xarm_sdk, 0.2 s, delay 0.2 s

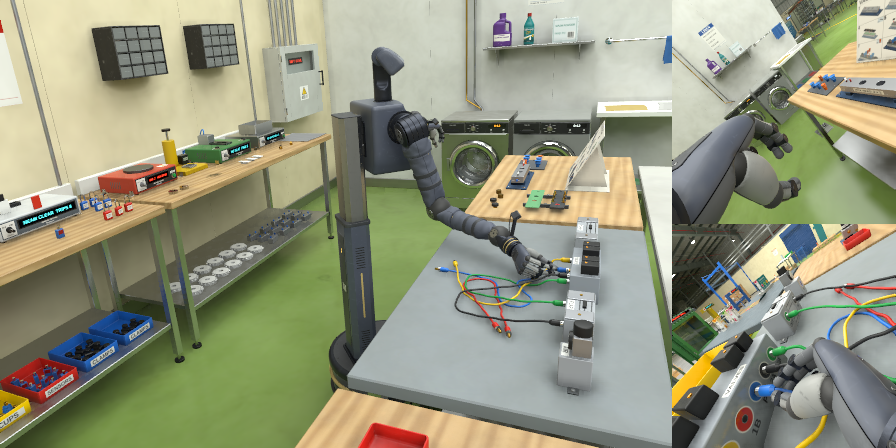R 305 -739 51, 66 -69 -31, -72 -69 1, 2, tips 16 38 125, 21 55 125, 4 53 123, -10 40 66, -21 38 61. L 488 409 244, 32 14 -94, -81 -47 -35, 33, tips 15 -23 124, 23 -71 125, 6 -70 126, -10 -40 66, -21 -39 59. Base. Camera -712 -2030 778, 24 91 -33, 96 -28 -8
right.set_servo_cartesian([305.0, -739.3, 50.9, 179.0, -71.8, -45.1])
right.set_gripper_position(13)
right.move_thumb(15.5, 37.7, 124.8)
right.move_index(20.9, 55.5, 125.3)
right.move_middle(4.0, 52.9, 123.0)
right.move_ring(-9.8, 39.8, 66.0)
right.move_little(-20.7, 38.4, 60.8)
left.set_servo_cartesian([488.3, 409.5, 243.7, -159.4, -2.3, -60.4])
left.set_gripper_position(289)
left.move_thumb(15.0, -22.8, 124.5)
left.move_index(23.5, -70.5, 125.3)
left.move_middle(6.4, -70.3, 125.7)
left.move_ring(-10.0, -40.2, 66.0)
left.move_little(-21.1, -39.3, 59.5)
base.move(0.0, 0.0, 0.0)

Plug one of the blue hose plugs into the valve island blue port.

right.set_servo_cartesian([328.8, -760.8, 54.1, 178.6, -72.4, -45.2])
right.set_gripper_position(0)
right.move_thumb(15.8, 41.3, 124.0)
right.move_index(20.6, 55.6, 125.1)
right.move_middle(4.5, 50.5, 122.1)
right.move_ring(-9.9, 39.9, 65.7)
right.move_little(-20.5, 38.3, 61.2)
left.set_servo_cartesian([488.8, 409.1, 243.6, -159.4, -2.3, -60.4])
left.set_gripper_position(287)
left.move_thumb(15.0, -22.9, 124.5)
left.move_index(23.5, -70.8, 125.4)
left.move_middle(6.4, -70.2, 125.7)
left.move_ring(-10.1, -40.2, 66.0)
left.move_little(-21.6, -39.4, 58.9)
base.move(-0.2, 0.0, 0.0)
